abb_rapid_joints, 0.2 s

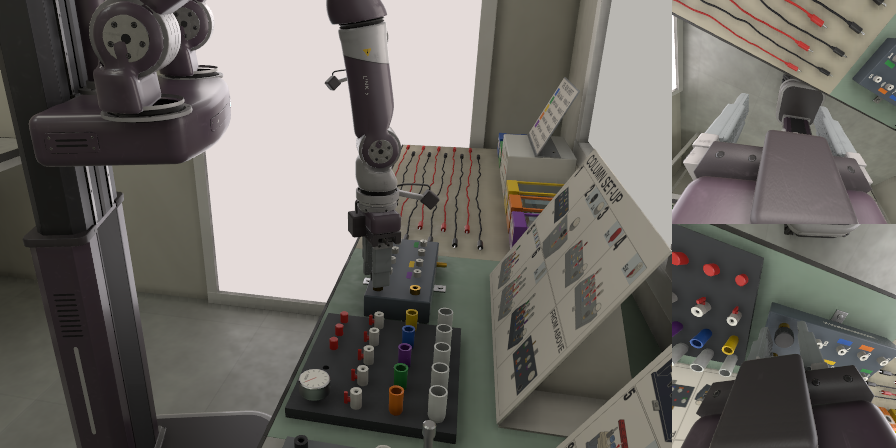R joints 0 44 41 87 0 8 167, 410 -192 853, 1 0 -100, -21 98 0, 38. L joints 5 30 28 96 0 26 -5, 444 219 984, 0 0 -100, 0 -100 0, 94. Torso joints 819. Base. Camera 294 -1039 1297, 5 92 -38, 100 -6 -1
T_ROB_R: MoveAbsJ [0.5,43.5,40.9,86.7,0.1,8.4,167.1], vmax, fine, tool0;
T_ROB_R: g_MoveTo 37.6;
T_ROB_L: MoveAbsJ [4.6,30.1,27.8,95.8,0.0,26.3,-4.6], vmax, fine, tool0;
T_ROB_L: g_MoveTo 94.0;
Set_torso [819.5];
Set_base [0.0,0.0,0.0];

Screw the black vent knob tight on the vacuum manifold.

T_ROB_R: MoveAbsJ [0.4,43.6,40.7,86.6,0.0,8.6,160.5], vmax, fine, tool0;
Set_base [0.1,-0.1,0.0];
